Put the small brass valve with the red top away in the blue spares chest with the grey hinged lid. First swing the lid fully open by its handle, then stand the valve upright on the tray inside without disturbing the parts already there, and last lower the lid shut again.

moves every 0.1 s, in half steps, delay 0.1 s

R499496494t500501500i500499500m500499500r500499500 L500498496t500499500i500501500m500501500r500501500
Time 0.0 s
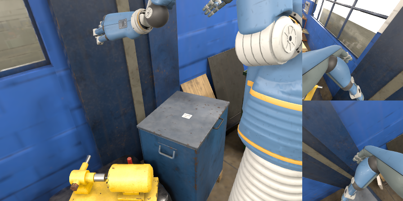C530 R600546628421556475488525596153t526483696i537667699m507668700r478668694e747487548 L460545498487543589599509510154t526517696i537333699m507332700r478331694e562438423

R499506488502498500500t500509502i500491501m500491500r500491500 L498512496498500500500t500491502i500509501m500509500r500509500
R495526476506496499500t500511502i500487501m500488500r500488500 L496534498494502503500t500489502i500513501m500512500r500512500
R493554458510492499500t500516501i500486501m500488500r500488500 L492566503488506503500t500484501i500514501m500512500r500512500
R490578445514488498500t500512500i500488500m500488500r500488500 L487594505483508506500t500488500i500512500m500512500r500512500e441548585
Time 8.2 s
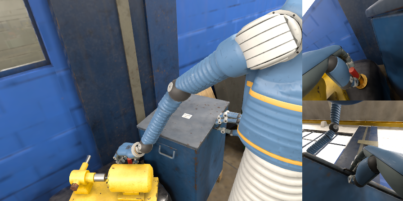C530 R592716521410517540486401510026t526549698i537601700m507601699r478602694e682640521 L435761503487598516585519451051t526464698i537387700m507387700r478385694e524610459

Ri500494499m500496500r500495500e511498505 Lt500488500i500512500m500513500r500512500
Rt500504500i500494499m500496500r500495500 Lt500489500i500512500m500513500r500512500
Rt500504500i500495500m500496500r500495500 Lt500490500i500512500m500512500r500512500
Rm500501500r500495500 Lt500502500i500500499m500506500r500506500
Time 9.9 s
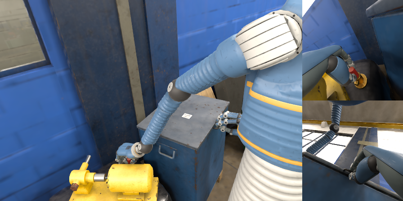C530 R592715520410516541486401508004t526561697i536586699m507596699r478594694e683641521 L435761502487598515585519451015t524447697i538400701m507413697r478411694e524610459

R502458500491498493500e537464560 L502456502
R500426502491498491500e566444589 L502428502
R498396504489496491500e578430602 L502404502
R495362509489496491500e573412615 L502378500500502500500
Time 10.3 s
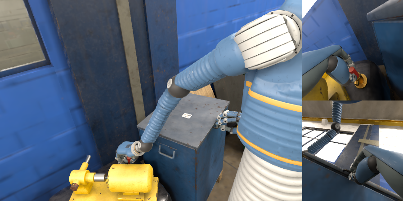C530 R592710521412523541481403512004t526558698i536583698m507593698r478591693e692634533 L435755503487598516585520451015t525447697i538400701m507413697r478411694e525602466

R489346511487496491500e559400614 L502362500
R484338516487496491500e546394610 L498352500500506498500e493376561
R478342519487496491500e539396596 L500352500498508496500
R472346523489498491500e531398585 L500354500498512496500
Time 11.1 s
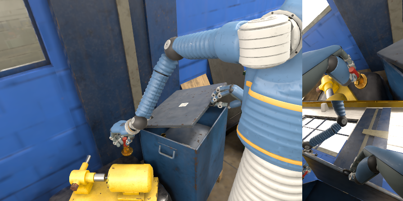C530 R583667527419546537462412526003t526559698i536584698m508591697r479589692e706600563 L435710502488598517580520443015t526447697i538400701m508413697r478411694e525561483

R444354542491502489500 L500396498500512496500
R439358545491502489500 L504410498500510496500
R435362549491502489500 L506422497500510498500
R431366552491500489500 L508430501500510498500
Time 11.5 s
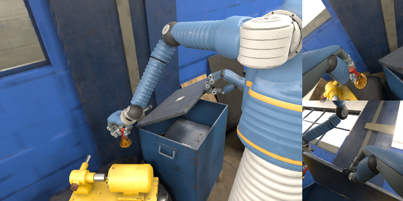C530 R573647534425557535453418533000t526560697i536584699m508586695r479588692e706584571 L436694502490598517576519437015t526447698i538400701m508413697r478411694e524548484

R425370554491500489500e478392537 L512438501500510500500t509466488i498528490
R422374557493500489500e471394531 L516442502502510500500
R418378559493502487500e463392528 L520448500502510500500
R414384562493502487500e454388525 L524452501502510498500
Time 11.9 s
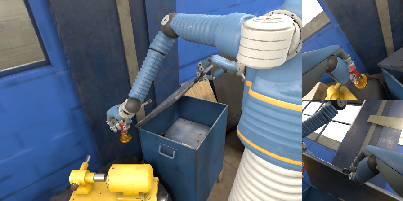C530 R561629543432566531446426539000t526560697i536584699m508586695r479588692e701566577 L438685503490598518572520433015t527447698i538400701m508413697r478411694e525540485

R410388564493502487500e450386520 L526458501500510498500
R407396567493502487500e445388514 L530460501500512498500e496466496
R405402569493502487500e438400507 L534464500500512498500e485462490
R403410569493502487500e434404501 L540468502502512498500e483464488
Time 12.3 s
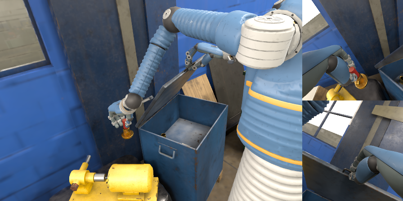C530 R545614554440575527439435544000t526561697i536585699m508587695r479588692e692547580 L442679503492598518567519429015t527447698i538400701m508414697r478411694e526534485

R403418569493502487500 L544472501500512498500e495472494
R401424571493502487500 L551476504500514498500e495476494
R399430573494500485500 L555480506500514498500e485470488
R397438574494500485500 L565484505500514498500e491472491
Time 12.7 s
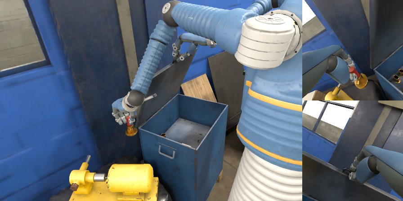C530 R528604567449583523432445549000t526561697i536585699m508587696r479588692e680530578 L450676504493598519562519424015t527447698i538400701m508414697r478411694e526528485

R396442576493500487500 L573488506502516498500e491472491
R394450576493502489500 L589492508502520498500e491476491
R394456578493502491500 L602496511502522498500e489474489
R392464578493502491500 L616496511500526498500e484472486
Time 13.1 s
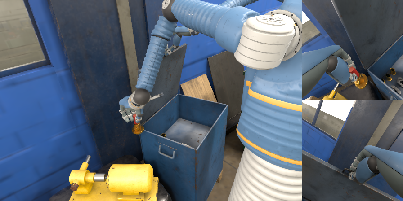C530 R508597581461591516426459553000t526561697i536586699m508588696r479589692e664516573 L465675506495598520553520417015t527447698i538400701m508414697r478411694e526523484

R392470578493500491500 L626496512500528496500e491474489
R396476576495502492500t505534486i500480492m500496499e372514452 L628496512500528496500t506466488m500501500e485474490
R401482571497502494500e376550455 L626498512500528496500e494484497
R409486566498502496500e381576459 L624498513500528496500e485484490
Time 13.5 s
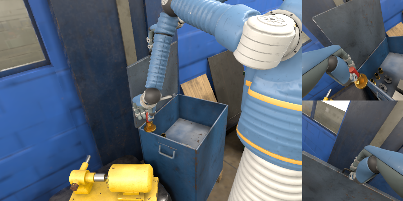C530 R490596594471595508422472556001t526561697i536587700m507588697r479589692e644512563 L485676509497598520539520410015t527447698i538400701m508414697r478411694e527518483

R418490559500502498500e384586454 L628496514502528496500e491488495
R427492550502502500500e390590450 L626494514502528496500e483486488
R442492541504504504500e402582448 L618494511502526496500e487492493
R459490529505504508500e420568452 L600494509500522496500e494496499
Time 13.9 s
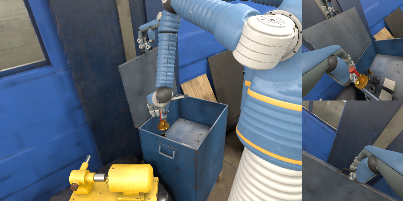C530 R478597603478597503420480556001t526561697i537588700m507589697r479589692e626525556 L504676511500598520526520406015t527447698i538400701m507414697r478411694e527515482

R477488515e451536471 L571494506500516496500
R490486503507502509500 L547494503500510496500
L528494501502506496500
L518494502502504496500
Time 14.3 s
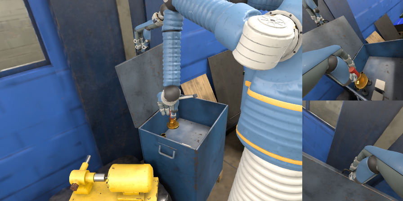C530 R474597606477597503421479557001t526560697i537587700m507588697r479589692e623527553 L516676513502598520518519403015t527447698i538400701m507414697r478411694e530514483

R498486498
hold
hold
hold
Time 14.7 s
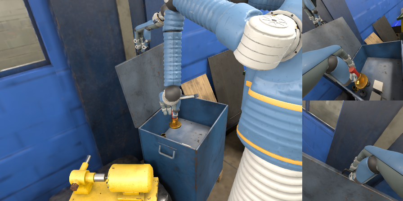C530 R474597606476597504421478557002t525559698i537586700m507588697r479589692e623526553 L517677513504598520517519403015t527447698i538400701m507414697r478411694e529514483

L502492496
hold
hold
L502494496
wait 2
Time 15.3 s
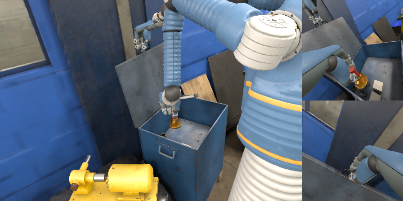C530 R474597606476597504421478557002t525559698i537586700m507588697r479589692e623526553 L517677513504598520517519403015t527447698i538400701m507414697r478411694e529515483

hold
L512502517e487508495
L520514538e479514494
L534528569e492528503
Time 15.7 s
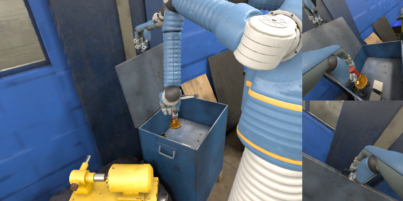C530 R474597606476597504421478557002t525559698i537586700m507588697r479589692e623526553 L518678515504598520517519403015t527447698i538400701m507414697r478411694e528515483

L542538586i498529489e495536507
L549542599e497546508
L552544603e499554510
L550544605e495558509
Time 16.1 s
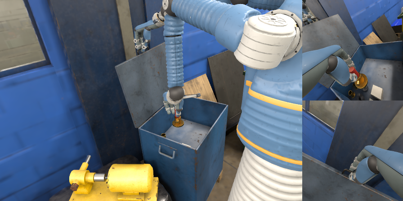C530 R474597606476597504421478557002t525559698i537586700m507588697r479589692e623526553 L525687532504598519517518403015t527447698i536399701m507414697r478411694e528521484

L550544605e505566513
L550548603e510574515
L547552601e503588512
Re481524488 L546562594e505600510
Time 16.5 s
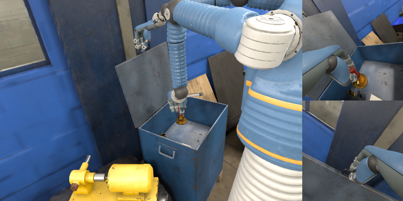C530 R474597606476597504421478557002t525559698i537586700m507588697r479589692e623526553 L533697550504598518517517403015t527447698i536399701m507414697r478411694e530532487

Re481526488 L542572588e509612507
L537584576e498624498
L531594563e501636494
L523604548t503465487i500526491m500503498e507644487
